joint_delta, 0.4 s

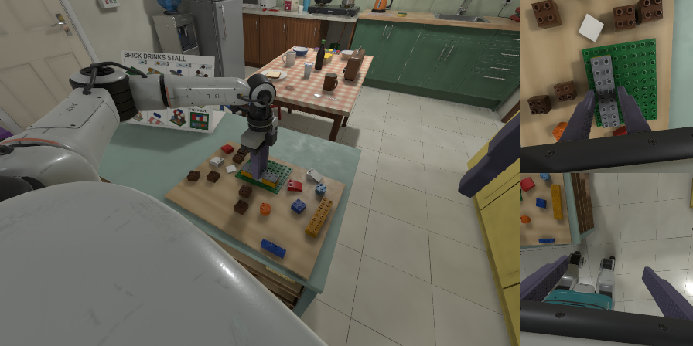R joints 138 25 -99 96 -46 97 -110, 363 -84 370, 0 0 -100, 0 -100 0, 128. L joints 84 61 -92 93 -94 83 -45, 481 360 53, 0 1 -100, 98 22 0, 39. Torso joints 371. Base. Head 41 45. Camera 131 53 512, 53 46 -71, 66 -75 0

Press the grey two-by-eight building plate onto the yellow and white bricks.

L505502503505503507502499 B500500500
